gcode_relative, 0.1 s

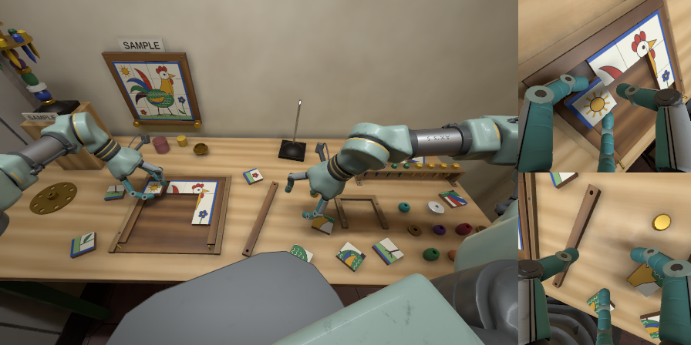R 378 -270 90, 28 26 -92, -64 -67 -38, 77, tips 0 -46 146, 40 23 147, -40 23 147. L 607 119 55, -18 -45 -87, -33 -81 49, 49, tips 0 26 143, 33 -13 145, -33 -13 146. Base. Head -21 47. Camera 100 -30 566, 63 -24 -73, -36 -93 0

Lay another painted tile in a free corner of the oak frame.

T1 G91 G1 X-9.8 Y-8.8 Z-6.9 A0.5 B-0.2 C-0.9 S76.5
T2 G91 G1 X0.0 Y0.0 Z0.0 A0.0 B0.0 C0.0 S34.1
